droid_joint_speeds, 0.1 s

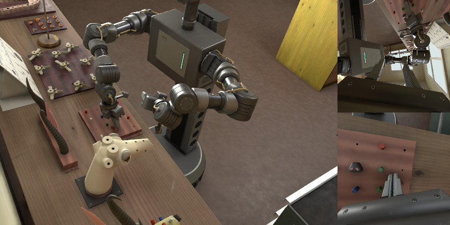R joints 98 -4 -103 73 -71 24 162, 506 60 47, -19 18 -97, -13 97 21, 3. L joints 117 49 -101 84 -65 81 17, 484 237 338, -40 -82 -40, 77 -54 33, 51. Torso joints 648. Base. Camera 1165 901 1162, -56 -46 -68, -72 68 13

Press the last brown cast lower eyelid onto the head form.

[0.05, 0.00, 0.01, -0.03, -0.03, 0.05, -0.03, 1.00, 0.00, 0.00, 0.01, 0.00, 0.00, 0.00, 0.00, 0.53, 0.000, 0.000, 0.000, 0.00]
